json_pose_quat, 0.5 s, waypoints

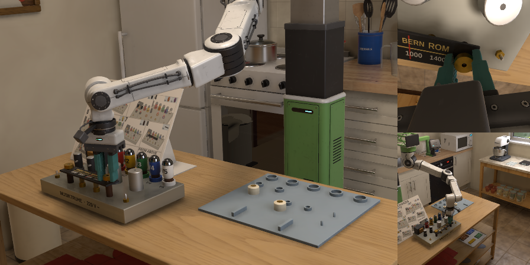R 878 -51 102, 0 0 -100, -39 92 0, 25. Base. Camera 1754 1078 608, -71 -65 -27, -66 75 -5
{"arm": {"position": [0.878, -0.051, 0.102], "rotation": [0.000, 0.197, -0.980, 0.002], "gripper": 0.025}, "base": [0.000, 0.000, 0.000]}

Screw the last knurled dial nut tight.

{"arm": {"position": [0.879, -0.050, 0.103], "rotation": [0.001, -0.118, -0.993, 0.001], "gripper": 0.040}}
